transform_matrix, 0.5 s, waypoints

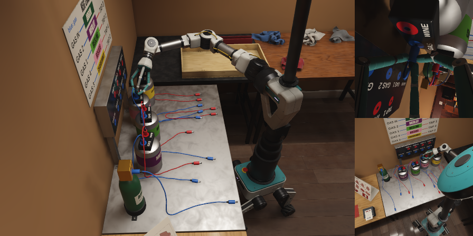R 707 -366 255, 52 66 -54, -71 68 15, 10, tips 0 -16 199, 9 6 198, -5 5 197. Base. Camera 848 792 1181, -22 -68 -70, -94 33 -2
matrix: -0.470 -0.713 0.520 0.707 -0.307 0.684 0.661 -0.366 -0.828 0.152 -0.541 0.255; gripper: 0.010; thumb: 0.000 -0.016 0.199; index: 0.009 0.006 0.198; middle: -0.005 0.005 0.197
base: 0.000 0.000 0.000

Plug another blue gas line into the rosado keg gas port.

matrix: -0.515 -0.703 0.490 0.707 -0.340 0.692 0.637 -0.366 -0.787 0.162 -0.596 0.230; gripper: 0.029; thumb: 0.000 0.014 0.187; index: -0.021 -0.012 0.181; middle: 0.022 -0.012 0.182
